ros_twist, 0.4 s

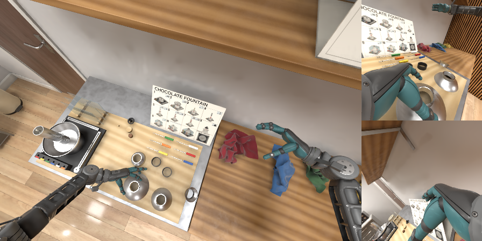R 357 -309 424, -1 94 -34, 100 1 1, 96, tips 15 -12 123, 21 106 124, 4 106 125, -13 107 122. L 202 267 68, -55 -46 -70, -64 77 0, 96, tips 21 10 123, 21 -97 126, 4 -153 102, -15 -111 109. Base. Head 0 68. Camera 217 0 984, 37 0 -93, 0 -100 0

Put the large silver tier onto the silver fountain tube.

right_twist: {linear: {x: 0.000, y: 0.000, z: 0.000}, angular: {x: 0.00, y: 0.00, z: 0.00}}
right_gripper: {position: 0.096}
right_thumb: {thumb_x: 0.000, thumb_y: 0.000, thumb_z: 0.000}
right_index: {index_x: 0.000, index_y: 0.000, index_z: 0.000}
right_middle: {middle_x: 0.000, middle_y: 0.000, middle_z: 0.000}
right_ring: {ring_x: 0.000, ring_y: 0.000, ring_z: 0.000}
left_twist: {linear: {x: 0.000, y: 0.001, z: -0.033}, angular: {x: 0.00, y: 0.00, z: 0.00}}
left_gripper: {position: 0.096}
left_thumb: {thumb_x: 0.000, thumb_y: 0.000, thumb_z: 0.000}
left_index: {index_x: 0.000, index_y: 0.000, index_z: 0.000}
left_middle: {middle_x: 0.000, middle_y: 0.000, middle_z: 0.000}
left_ring: {ring_x: 0.000, ring_y: -0.013, ring_z: 0.000}
cmd_vel: {linear: {x: 0.000, y: 0.000}, angular: {z: 0.000}}
head: {pan: 0.00, tilt: 0.00}
